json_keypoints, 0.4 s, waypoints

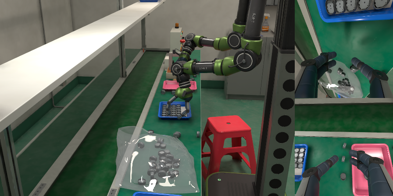R 468 -353 152, 52 8 -85, 14 -99 0, 26, tips 0 -22 145, 12 21 147, -12 21 147. L 422 152 78, 38 29 -88, -92 8 -37, 37, tips 0 27 145, 12 -26 146, -12 -26 146. Base. Camera 304 1668 749, 16 -92 -36, -99 -16 -2
{"right": {"points": [406.1, -361.5, 253.9, 465.2, -329.8, 151.8, 471.6, -375.2, 151.7], "thumb": [0.0, -22.1, 145.2], "index": [11.5, 20.8, 146.6], "middle": [-11.5, 20.8, 146.6]}, "left": {"points": [376.6, 117.2, 183.4, 396.1, 154.1, 67.4, 448.4, 149.5, 88.6], "thumb": [0.0, 27.5, 145.4], "index": [11.5, -26.2, 146.4], "middle": [-11.5, -26.1, 146.5]}, "base": [0.0, 0.0, 0.000]}

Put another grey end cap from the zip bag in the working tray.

{"right": {"points": [406.1, -361.3, 254.0, 465.1, -329.4, 151.8, 471.6, -375.4, 151.8], "thumb": [0.0, -22.4, 145.3], "index": [11.5, 20.5, 146.2], "middle": [-11.5, 20.5, 146.2]}, "left": {"points": [407.5, 231.2, 181.8, 445.1, 279.3, 74.7, 476.4, 232.3, 79.6], "index": [11.5, -26.4, 146.4], "middle": [-11.5, -25.8, 146.4]}}
